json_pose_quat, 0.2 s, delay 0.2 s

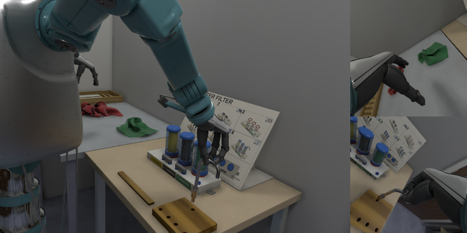R 226 -519 190, 0 -1 -100, 93 -36 0, 5, tips 15 37 124, 22 55 126, 4 58 125. L 459 237 247, 0 0 -100, -100 0 0, 96, tips 15 12 123, 21 -106 124, 4 -106 125. Base. Camera -364 -775 480, 81 51 -28, 55 -83 7
{"right": {"position": [0.226, -0.519, 0.190], "rotation": [0.003, 0.826, 0.564, -0.003], "gripper": 0.005, "thumb": [0.015, 0.037, 0.124], "index": [0.022, 0.055, 0.126], "middle": [0.004, 0.058, 0.125]}, "left": {"position": [0.459, 0.237, 0.247], "rotation": [0.000, -0.707, 0.707, 0.000], "gripper": 0.096, "thumb": [0.015, 0.012, 0.123], "index": [0.021, -0.106, 0.124], "middle": [0.004, -0.106, 0.125]}, "base": [0.000, 0.000, 0.000]}

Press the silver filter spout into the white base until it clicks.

{"right": {"position": [0.305, -0.480, 0.211], "rotation": [0.020, 0.825, 0.564, -0.030], "gripper": 0.000, "thumb": [0.017, 0.054, 0.118], "index": [0.020, 0.044, 0.122], "middle": [0.004, 0.053, 0.123]}, "left": {"position": [0.459, 0.237, 0.246]}}
